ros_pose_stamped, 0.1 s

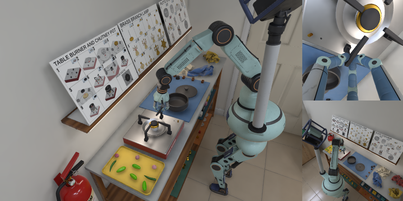R 457 288 976, 14 0 -99, 99 0 14, 2, tips 0 -15 146, 5 3 145, -5 3 145. Base. Camera 28 1108 1791, 40 -67 -62, -88 -46 -7
pose: {position: {x: 0.4573, y: 0.2884, z: 0.9765}, orientation: {x: 0.704, y: 0.706, z: 0.049, w: 0.052}}
gripper: {position: 0.0021}
thumb: {thumb_x: 0.0000, thumb_y: -0.0154, thumb_z: 0.1463}
index: {index_x: 0.0049, index_y: 0.0029, index_z: 0.1450}
middle: {middle_x: -0.0052, middle_y: 0.0028, middle_z: 0.1453}
base: {forward: 0.0000, left: 0.0000, turn_left: 0.000}

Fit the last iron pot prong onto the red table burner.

pose: {position: {x: 0.4601, y: 0.2879, z: 0.9747}, orientation: {x: 0.705, y: 0.707, z: 0.037, w: 0.041}}
gripper: {position: 0.0157}
thumb: {thumb_x: 0.0000, thumb_y: 0.0060, thumb_z: 0.1341}
index: {index_x: -0.0185, index_y: -0.0105, index_z: 0.1252}
middle: {middle_x: 0.0179, middle_y: -0.0107, middle_z: 0.1265}
base: {forward: -0.0001, left: 0.0002, turn_left: 0.000}
